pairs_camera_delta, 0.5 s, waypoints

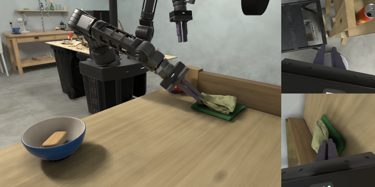R 217 14 776, 78 63 2, -63 77 9, 5. L 221 -283 1097, 11 99 12, -92 15 -37, 20. Camera 339, 0 -93 -36

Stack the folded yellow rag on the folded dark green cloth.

R: position x=-14 y=+15 z=+1 rotation rx=+1.2 ry=+6.9 rz=-9.1 grip=-1 | L: position x=+0 y=+0 z=+0
